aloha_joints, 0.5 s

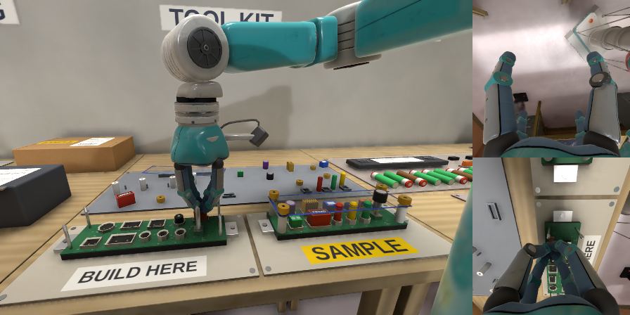R joints 76 65 -76 125 85 -81 -20, 374 -229 896, 1 -1 -100, -11 99 -1, 0, tips 0 -5 123, 6 0 124, 0 4 122, -6 0 124. L joints 88 103 -53 119 -59 108 -46, 312 398 1148, 0 0 -100, 0 -100 0, 126, tips 0 73 123, 73 0 123, 0 -73 123, -73 0 123. Torso joints 420. Base. Head -46 17. Camera 142 -67 1058, 67 -69 -29, -72 -70 0
[1.536, 1.792, -0.923, 2.073, -1.021, 1.880, -0.806, 1.00, 0.000, 0.073, 0.123, 0.073, 0.000, 0.123, 0.000, -0.073, 0.123, -0.073, 0.000, 0.123, 1.319, 1.131, -1.329, 2.180, 1.486, -1.421, -0.351, 0.00, 0.000, -0.005, 0.123, 0.006, 0.000, 0.124, 0.000, 0.004, 0.122, -0.006, 0.000, 0.124, 0.420, 0.000, 0.000, 0.000, -0.799, 0.297]

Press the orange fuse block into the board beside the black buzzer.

[1.535, 1.792, -0.923, 2.074, -1.022, 1.879, -0.806, 1.00, 0.000, 0.073, 0.123, 0.073, 0.000, 0.123, 0.000, -0.073, 0.123, -0.073, 0.000, 0.123, 1.316, 1.132, -1.327, 2.180, 1.483, -1.415, -0.351, 0.10, 0.000, -0.012, 0.123, 0.013, 0.000, 0.124, 0.000, 0.013, 0.123, -0.013, 0.000, 0.123, 0.420, 0.000, 0.000, 0.000, -0.798, 0.297]
